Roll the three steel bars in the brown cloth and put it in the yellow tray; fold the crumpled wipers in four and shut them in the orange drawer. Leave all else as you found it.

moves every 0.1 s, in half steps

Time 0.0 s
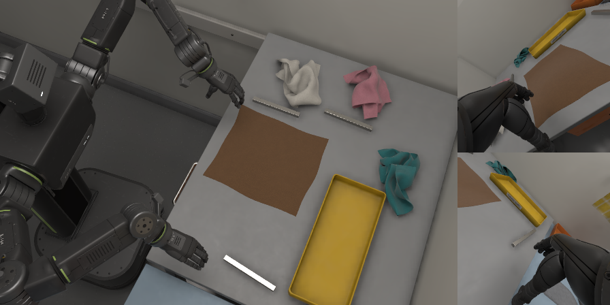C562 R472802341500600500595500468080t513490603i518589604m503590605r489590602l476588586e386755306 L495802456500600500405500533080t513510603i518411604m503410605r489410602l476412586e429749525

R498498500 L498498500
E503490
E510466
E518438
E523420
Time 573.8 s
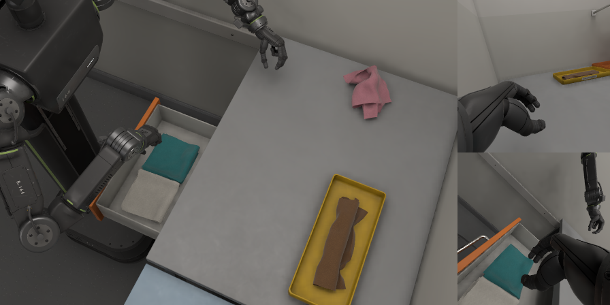C562 R438815424499600500541500591030t513518605i520560605m506561605r492534556l482533550e381785349 L533798486502578438406522525022t513478605i520443606m506443606r492466556l482467550e457734557

L528506527495450495500
L528504527495450495500
L528504527493450496500
L528502525493450496500
L527504524493450496500
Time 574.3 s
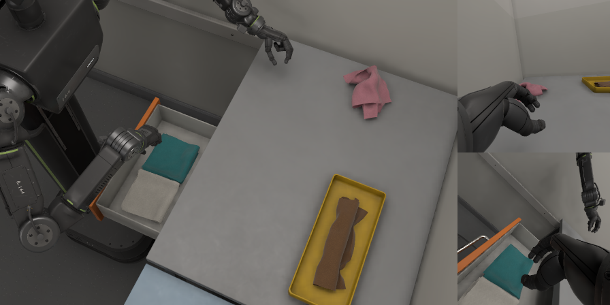C562 R438815424499600500541500591030t513518605i520560605m506561605r492534556l482533550e381785349 L539799491522576439403524495022t513478605i520443606m506443606r492466556l482467550e455738558

L529504523495450495500
L531508522495450495500
L532510518495450495500
L533514516495450495500
L534516511493450498500
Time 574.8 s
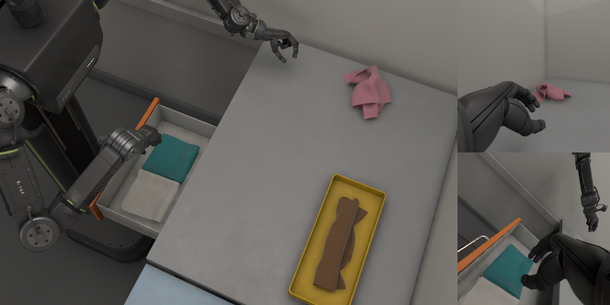C562 R438815424500600500541500591030t513518605i520560605m506561605r492534556l482533550e381785349 L547801496545572447412525459022t513478605i520443606m506443606r492466556l482467550e457742556

L538518510493450498500
L539520506493450498500
L539524506493450498500
L540524501493450498500
L540524501493450498500
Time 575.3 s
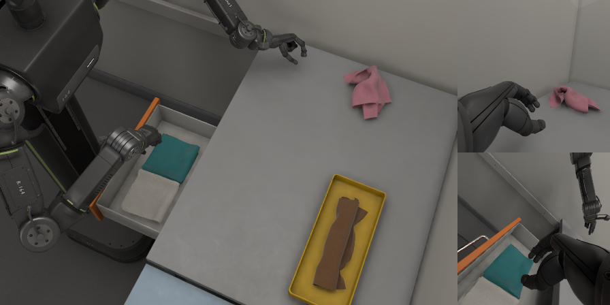C562 R438815424500600500541500591030t513518605i520560605m506561605r492534556l482533550e381785349 L555805499562569462431523431022t513478605i520443606m506443606r492466556l482467550e464750548

L540524501493450498500
L540522501494452500500
L534520501494458500500
L527514499496466499500
L516508498
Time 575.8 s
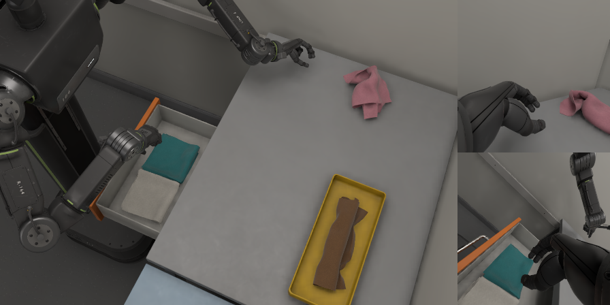C562 R438815424500600500541500591030t513518605i520560605m506561605r492534556l482533550e381785349 L563809500570567477453520414022t513478605i520443606m506443606r492466556l482467550e470757536

hold
L501498498500496500500
hold
hold
L498498499
hold
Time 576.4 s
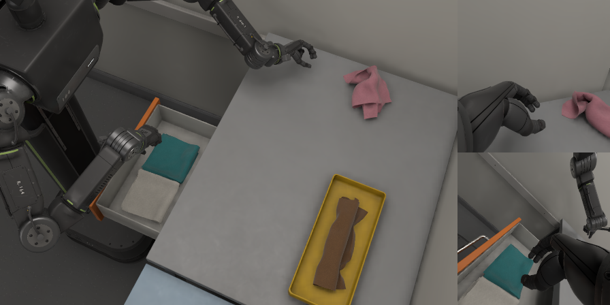C562 R438815424499600500541500591030t513518605i520560605m506561605r492534556l482533550e381785349 L565810500572567482460519411022t513478605i520443606m506443606r492466556l482467550e471758533

hold
L495498497
hold
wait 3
R498498501502498499500
R496498501
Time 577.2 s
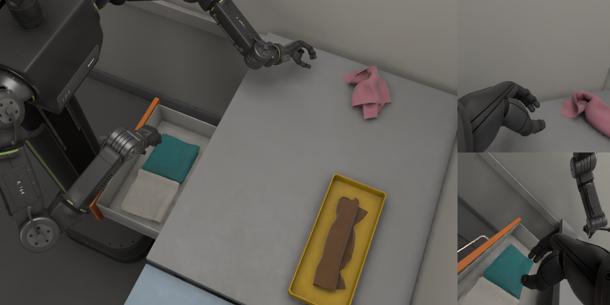C562 R438815424500600500541500591030t513518605i520560605m506561605r492534556l482533550e381785349 L564810500572567482460519411022t513478605i520443606m506443606r492466556l482467550e471759533

R495496505506494500500e505494495
R491494511511490503500
R490490517518486505500
R487486522524482506500e508492492
R487478527531480506500e510488491
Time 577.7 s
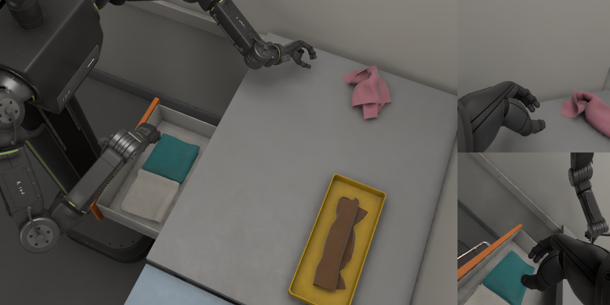C562 R437814426498600506536495593030t513518605i520560605m506561605r492534556l482533550e382784348 L564810500572567482459519411022t513478605i520443606m506443606r492466556l482467550e471759533

R488470530537480506500e511486489
R493460533545480506500e509486489
R498450532552484506500e511484489 L498498499
R508438529557488505500e511482489
R521428523563494503500e511482487
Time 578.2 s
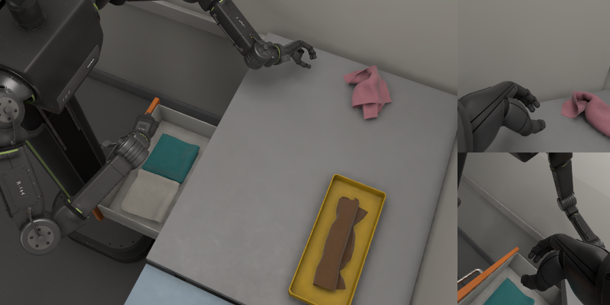C562 R436805434491593536524467591030t513518605i520560605m506561605r492534556l482533550e384781346 L564810499572567482460519411022t513478605i520443606m506443606r492466556l482467550e471759533

R538416516567504502500e513480486
R555410505571514501500e513480486
R576404491571528501500e512478484
R596406473568540500500e510478485
R618410453563552503500e510476485
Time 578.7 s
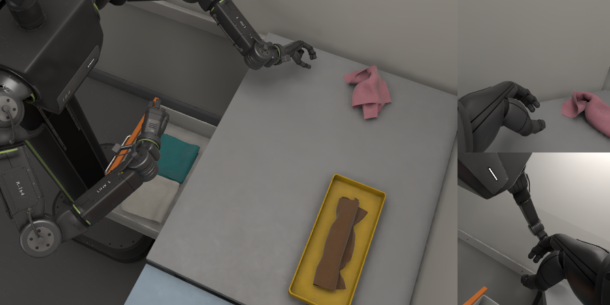C562 R447787436496567574531431565030t513518605i520560605m506561605r492534556l482533550e386776343 L564810499572567482459519411022t513478605i520443606m506443606r492466556l482467550e471759533

R635420432555564505500e510476485
R647436409549572511500e510474485
R654456389540578516500e510474485
R653478370530582525500e511474487
R645500358519582532500e509474487
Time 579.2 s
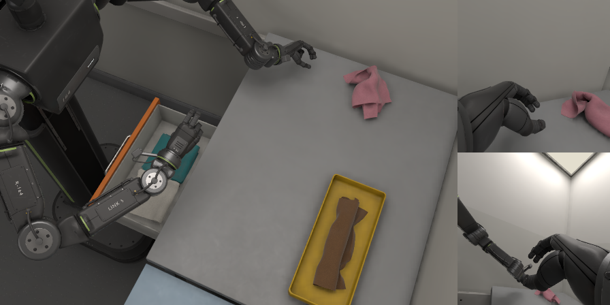C562 R477774419529542586556420520030t513518605i520560605m506561605r492534556l482533550e388771339 L564810499572567482459519411022t513478605i520443606m506443606r492466556l482467550e471759533

R631522350513578540500e509474487
R610540349507572548500e507476488
R588554353503564555500
R565562361501552558500e505476488
R542564376502540560500e505476488
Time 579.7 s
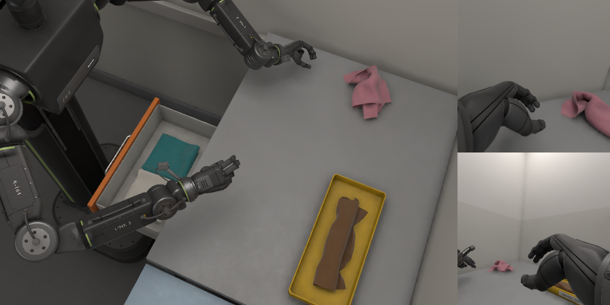C562 R499782390551551569580442484030t513518605i520560605m506561605r492534556l482533550e390765336 L564810499572567482459519411022t513478605i520443606m506443606r492466556l482467550e471759533

R522562392504530559500e506476490
R505552412507518556500e504478491
R493540429511510553500e504478491
R485528446515500546500e504476491
R481516460517494539500e506478492
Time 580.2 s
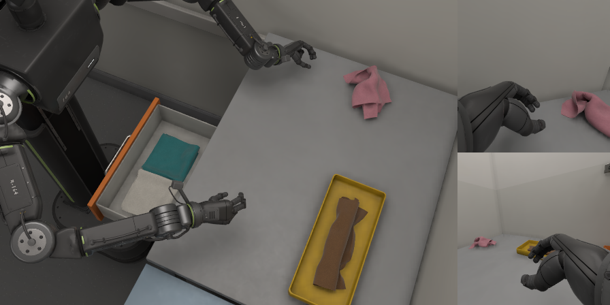C562 R501793373538565566592476470030t513518605i520560605m506561605r492534556l482533550e390760334 L564810499572567482459519411022t513478605i520443606m506443606r492466556l482467550e471759533

R477502471519490532500e506478492
R478492481522488525500e507480494
R478482487522488519500e505482495
R481478491520488513500e503488497
R483476492519488507500e503488497
